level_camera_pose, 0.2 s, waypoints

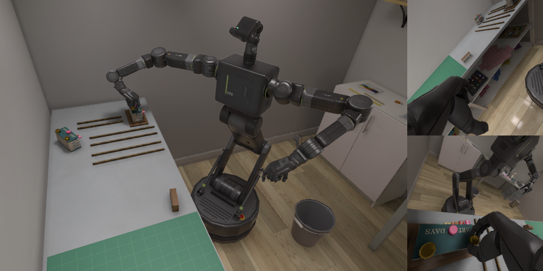R -382 883 1413, 0 100 -1, 98 0 -21, 16, tips 15 29 124, 23 60 125, 6 62 125, -11 43 56, -22 42 51. L 365 844 813, 0 100 0, 100 0 5, 52, tips 15 -1 124, 15 -93 125, 6 -44 74, -9 -40 66, -21 -39 60. Base. Camera 1811, 4 61 80, 100 -6 0
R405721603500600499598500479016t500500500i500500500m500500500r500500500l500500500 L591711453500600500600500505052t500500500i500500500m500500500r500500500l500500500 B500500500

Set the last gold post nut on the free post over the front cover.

R404721603500600499598500479001t501515496i499494498m500492497l501499501
